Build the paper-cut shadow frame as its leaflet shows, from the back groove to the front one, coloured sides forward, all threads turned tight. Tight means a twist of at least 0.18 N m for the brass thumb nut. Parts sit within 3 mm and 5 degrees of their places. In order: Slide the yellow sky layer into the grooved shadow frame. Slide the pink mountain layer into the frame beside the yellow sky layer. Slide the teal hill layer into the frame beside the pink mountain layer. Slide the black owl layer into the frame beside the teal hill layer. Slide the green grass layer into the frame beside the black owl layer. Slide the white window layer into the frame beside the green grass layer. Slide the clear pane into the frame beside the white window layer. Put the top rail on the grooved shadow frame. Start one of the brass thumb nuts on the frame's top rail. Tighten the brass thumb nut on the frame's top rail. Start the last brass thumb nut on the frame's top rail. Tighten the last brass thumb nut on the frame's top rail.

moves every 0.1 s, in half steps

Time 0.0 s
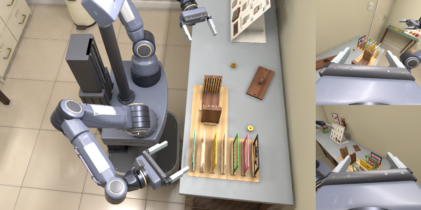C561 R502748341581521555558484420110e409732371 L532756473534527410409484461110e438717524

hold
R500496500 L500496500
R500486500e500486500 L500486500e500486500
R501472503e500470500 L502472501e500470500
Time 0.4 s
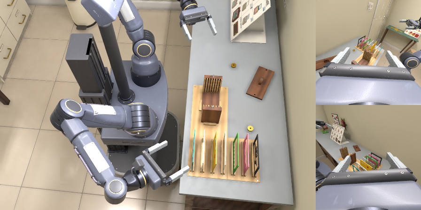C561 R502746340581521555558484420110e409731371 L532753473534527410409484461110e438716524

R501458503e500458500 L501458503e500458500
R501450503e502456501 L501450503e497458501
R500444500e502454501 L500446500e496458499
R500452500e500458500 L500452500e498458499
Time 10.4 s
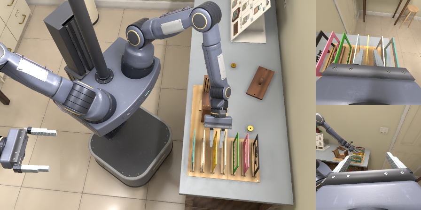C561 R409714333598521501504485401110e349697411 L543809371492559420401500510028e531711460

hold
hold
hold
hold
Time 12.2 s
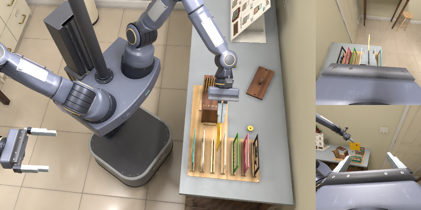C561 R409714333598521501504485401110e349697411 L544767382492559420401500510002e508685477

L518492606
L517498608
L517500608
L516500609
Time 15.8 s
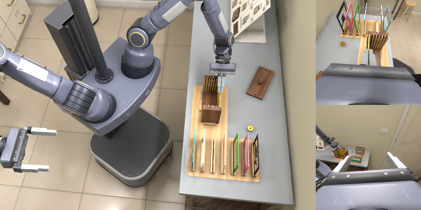C561 R409714333598521501504484401110e349697411 L553806435492559420401500510002e527699489

hold
hold
hold
hold
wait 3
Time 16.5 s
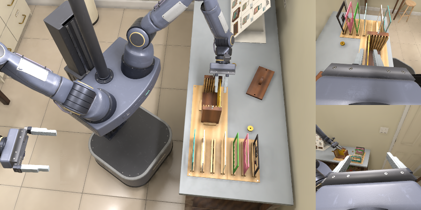C561 R409714333598521501504484401110e349697411 L553806435492560420401500510028e527699489

L502474497
L508450484
L523450455497500501500
L539466428
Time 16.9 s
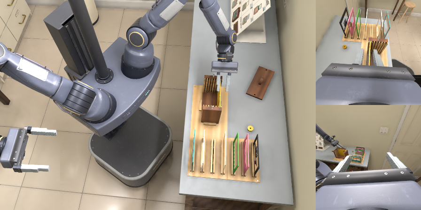C561 R409714333598521501504484401110e349697411 L554799433492559420401501510028e523696488

L550482411
L554490406
L551494406497500501500
L551494406e522532442
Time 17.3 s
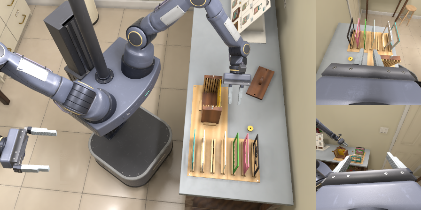C561 R410714333598521501504484401110e349697411 L566796411491558419401500511028e527700478

L551494409e519534440
L550496408498500499500e519538440
L541504414
L528512422498498499500
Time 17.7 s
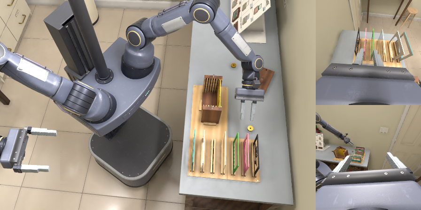C561 R410714333598521501504485401110e349697411 L575795394490558419401500512028e531708466

L514518440
L503516463
L500510483
L501502496498500499500
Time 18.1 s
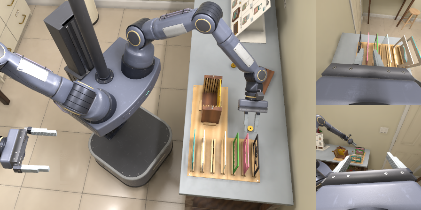C561 R409714333598521501504485401110e349697411 L578799383491557419401500511028e533713460

hold
hold
hold
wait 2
L497514483
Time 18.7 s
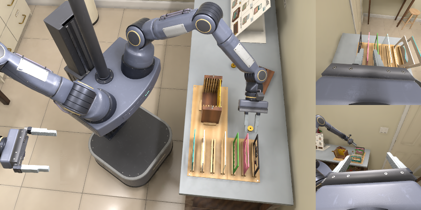C561 R410714333598521501504485401110e349697411 L578799382491557418401500511028e533713460

L494528462
L491538446
L492538444
L494532452
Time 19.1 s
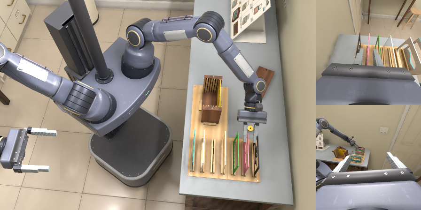C561 R410714333598521501504485401110e349697411 L577806372491557418401500511028e534720454

L495524465
L497510483
L498502496
hold
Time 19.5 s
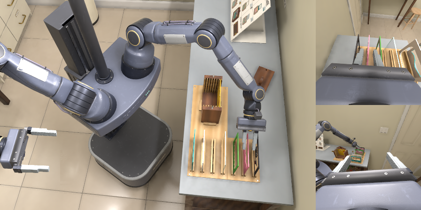C561 R409714333598521501504485401110e349697411 L576809367491557418401500511028e535724451

L499500502500500500472
hold
hold
hold
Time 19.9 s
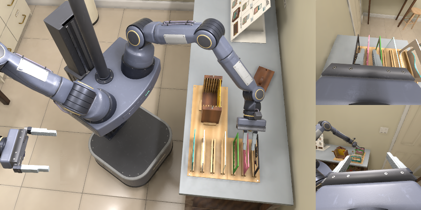C561 R409714333598521501504485401110e349697411 L576810367491557418401500511022e535724451

hold
hold
hold
hold
L501472503
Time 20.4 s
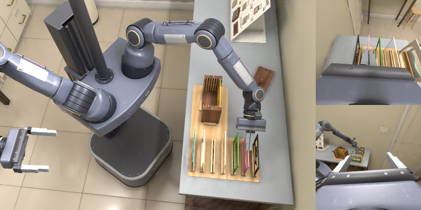C561 R409714333598521501504485401110e349697411 L576810367491557418401500511002e535724451

L501442503
L498412503
L496396502
L499386502e461440508
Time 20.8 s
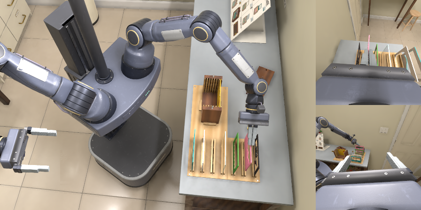C561 R409714333598521501504485401110e349697411 L576794368491557418401500511002e530714453

L499382504e460442509
L491390520e462440525
L483400544e462438542
L471430575e463438559
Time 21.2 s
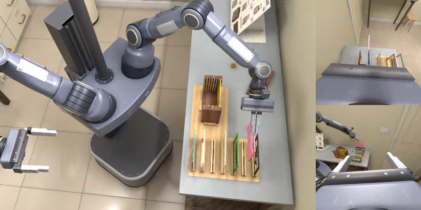C561 R410714333598521501504485401110e349697411 L574771372491557418401501511002e521701458

L465464595e467444567
L460486606
L457496611
L458500609
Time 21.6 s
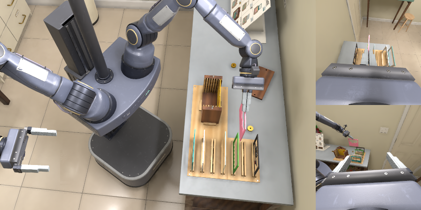C561 R409714333598521501504485401110e349697411 L567766392492557418401501510002e515690473

L458500612
L457500611
L458502609
L457502611
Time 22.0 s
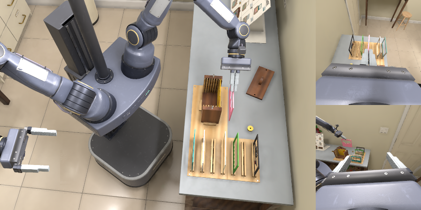C561 R409714333598521501504485401110e349697411 L558766415492557418401501511002e507684488

L460502606
L467510589
L475524565
L486534539
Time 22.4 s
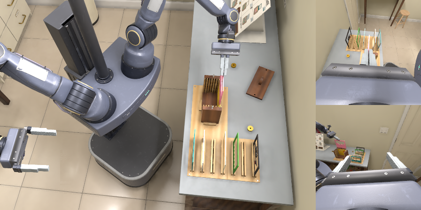C561 R409714333598521501504484401110e349697411 L551768434492557418401501511002e501682497

L493534517
L498524506
hold
hold
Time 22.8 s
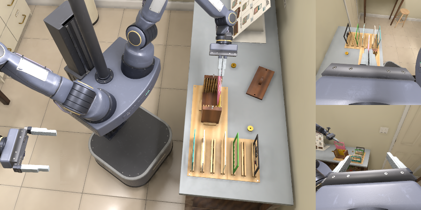C561 R409714333598521501504484401110e349697411 L550773436491557418401500511002e503683496

hold
hold
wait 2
L500506500
L500516500
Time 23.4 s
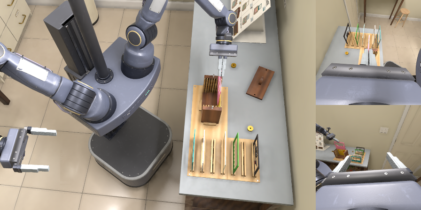C561 R409714333598521501504484401110e349697411 L550774436491557418401500511002e503683496

L500520500499498502500
L500522500
L499530502500500500500
L499542502
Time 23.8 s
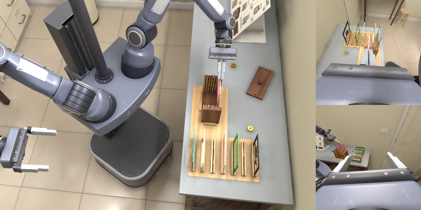C561 R409714333598521501504484401110e349697411 L550780436491557418401500510002e507685494

L499560502
L502576501e556536470
L502582501e560542468
L499578502
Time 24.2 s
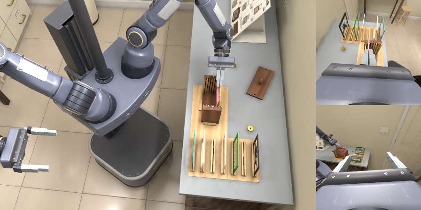C561 R409714333598521501504484401110e349697411 L550796436491557418401500511002e518692489

L499556502
L499540502
L499524502
L499516502500500500526
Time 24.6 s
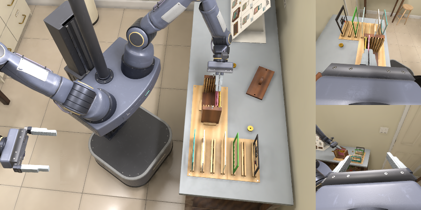C561 R409714333598521501504484401110e349697411 L550804436491557418401500511002e525698486

hold
hold
hold
hold
